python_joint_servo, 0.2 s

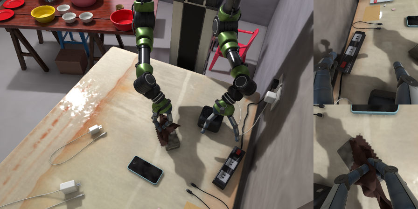R joints -27 10 72 51 -58 82, 515 92 850, 27 22 -94, 18 -97 -17, 0, tips 0 1 143, 12 12 151, -12 21 144. L joints 31 -16 102 44 -75 33, 467 341 893, 66 21 -72, 4 -97 -24, 126, tips 0 75 145, 12 -74 147, -12 -74 147. Torso joints 759. Base. Camera 1058 303 1752, -57 -26 -78, -43 90 1
right.servo_j([-0.468, 0.167, 1.250, 0.894, -1.014, 1.429])
right.gripper.move(0.000)
right.move_thumb(0.000, 0.001, 0.143)
right.move_index(0.012, 0.012, 0.151)
right.move_middle(-0.012, 0.021, 0.144)
left.servo_j([0.543, -0.274, 1.783, 0.774, -1.307, 0.584])
left.gripper.move(0.126)
left.move_thumb(0.000, 0.075, 0.145)
left.move_index(0.012, -0.074, 0.147)
left.move_middle(-0.012, -0.074, 0.147)
torso.move(0.759)
base.move(0.000, 0.000, 0.000)

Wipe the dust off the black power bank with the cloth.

right.servo_j([-0.489, 0.069, 1.366, 0.877, -1.014, 1.468])
right.move_thumb(0.000, 0.024, 0.126)
right.move_index(0.012, -0.023, 0.133)
right.move_middle(-0.012, 0.014, 0.142)
left.servo_j([0.542, -0.274, 1.783, 0.773, -1.306, 0.586])
